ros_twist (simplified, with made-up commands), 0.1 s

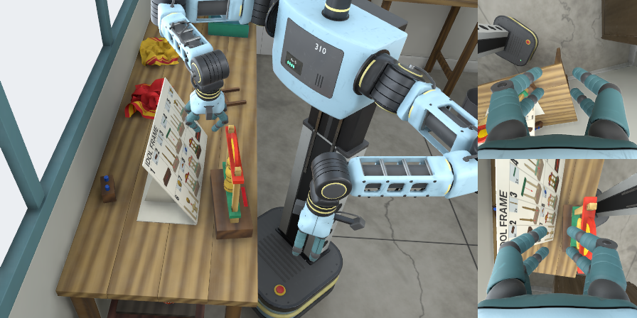R 380 -86 344, -14 -25 -96, -86 51 0, 28, tips 19 -22 131, 19 22 131, -19 22 131, -19 -22 131. L 403 330 308, -1 -2 -100, 84 54 -2, 43, tips 19 30 131, 19 -30 131, -19 -30 131, -19 30 131. Base. Camera 897 617 1098, -48 -52 -71, -78 62 7

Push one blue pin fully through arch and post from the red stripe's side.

right_twist: {linear: {x: 0.036, y: -0.114, z: 0.040}, angular: {x: -0.04, y: 0.37, z: -0.49}}
right_gripper: {position: 0.028}
right_thumb: {thumb_x: 0.000, thumb_y: 0.000, thumb_z: 0.000}
right_index: {index_x: 0.000, index_y: 0.000, index_z: 0.000}
right_middle: {middle_x: 0.000, middle_y: 0.000, middle_z: 0.000}
right_ring: {ring_x: 0.000, ring_y: 0.000, ring_z: 0.000}
left_twist: {linear: {x: 0.000, y: 0.000, z: 0.000}, angular: {x: 0.00, y: 0.00, z: 0.00}}
left_gripper: {position: 0.044}
left_thumb: {thumb_x: 0.000, thumb_y: 0.000, thumb_z: 0.000}
left_index: {index_x: 0.000, index_y: 0.000, index_z: 0.000}
left_middle: {middle_x: 0.000, middle_y: 0.000, middle_z: 0.000}
left_ring: {ring_x: 0.000, ring_y: 0.000, ring_z: 0.000}
cmd_vel: {linear: {x: 0.000, y: 0.000}, angular: {z: 0.00}}
